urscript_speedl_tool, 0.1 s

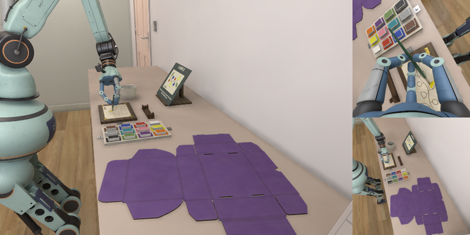R -260 335 1087, 19 78 -60, -66 55 51, 10, tips 0 -13 146, 10 6 145, -11 7 146. Base. Camera 418, 0 35 94, 100 0 0

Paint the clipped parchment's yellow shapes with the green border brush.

speedl(in_tool([-0.020, 0.005, -0.011, 0.00, 0.00, 0.00]), a=5)
rq_move(255)
set_thumb([0.000, 0.000, 0.000])
set_index([0.000, 0.000, 0.000])
set_middle([0.000, 0.000, 0.000])
set_base([0.000, 0.000, 0.00])
